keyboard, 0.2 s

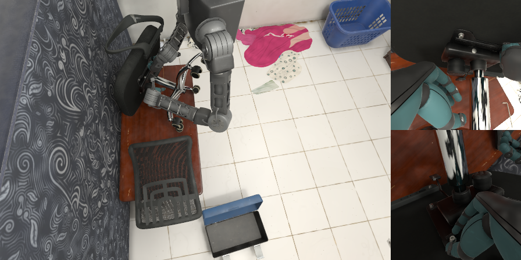R -254 1151 857, -53 44 72, -31 69 -66, 8, tips 15 30 124, 16 63 125, 6 43 74, -10 40 66. L -190 1173 675, 53 62 58, 82 -55 -17, 22, tips 15 -29 124, 21 -66 126, 4 -66 125, -12 -66 122. Base. Camera 1839, 1 94 34, 100 -1 0

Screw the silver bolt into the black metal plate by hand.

R> a1 f1 w1 x5 thumb 0 2 0 index 0 -2 0
